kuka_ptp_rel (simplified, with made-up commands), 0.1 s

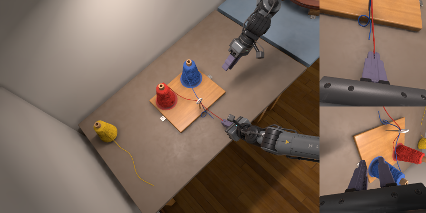R joints -37 54 -30 137 32 -53 118, 297 -275 153, 62 -4 -78, 79 6 62, 26. L joints 60 10 -119 67 -8 6 -119, 445 -112 25, 7 -70 -71, -100 -9 0, 1. Torso joints 519. Base. Camera 734 125 1056, -9 -43 -90, -81 56 -19

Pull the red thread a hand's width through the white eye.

R: PTP_REL {A1 -0.12, A2 0.11, A3 -0.01, A4 0.29, A5 0.30, A6 -0.12, A7 -0.23}
L: PTP_REL {A1 0.11, A2 0.09, A3 0.02, A4 0.24, A5 -0.06, A6 -0.10, A7 0.05}
L: GRIP(0.0)
SET_torso({t1 -1.0})
